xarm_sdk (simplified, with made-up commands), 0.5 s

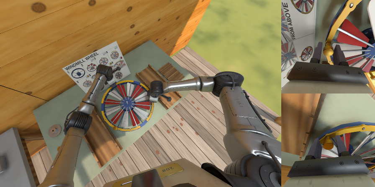R 416 -164 110, 0 0 -100, -89 46 0, 43. L 613 111 110, 0 0 -100, -91 -41 0, 33. Base. Head -15 69. Camera 214 -14 800, 35 -9 -93, -26 -97 0
right.set_servo_cartesian([415.5, -164.0, 110.3, 179.9, -0.1, -117.7])
right.set_gripper_position(390)
left.set_servo_cartesian([613.2, 111.3, 110.5, 179.8, -0.2, -66.0])
left.set_gripper_position(303)
base.move(0.0, 0.0, 0.0)
head.move(-14.9, 68.7)

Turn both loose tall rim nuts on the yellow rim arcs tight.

right.set_servo_cartesian([415.2, -163.9, 110.1, 179.9, -0.1, -117.8])
right.set_gripper_position(0)
left.set_gripper_position(4)
base.move(0.2, 0.0, 0.0)
